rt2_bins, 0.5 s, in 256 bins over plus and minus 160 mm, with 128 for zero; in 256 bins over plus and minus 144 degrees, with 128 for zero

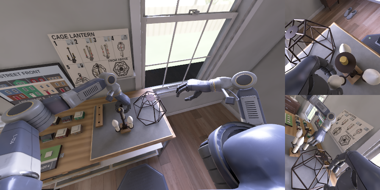R 383 -334 313, 22 27 -94, 60 72 35, 36, tips 15 21 124, 23 72 125, 6 72 125, -10 40 66, -21 39 59. L 486 13 172, -6 36 -93, 20 92 34, 32, tips 20 -23 124, 24 -71 125, 6 -68 124, -10 -43 56, -22 -42 51. Base. Camera 110 -24 707, 65 -19 -74, -28 -96 0

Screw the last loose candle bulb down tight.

0 128 128 128 128 128 128 161 128 128 128 128 128 128 128 128 128 128 128 128 128 128 128 132 128 175 128 128 128 145 125 131 128 128 126 128 128 124 128 128 129 132 128 129 132 128 128 128
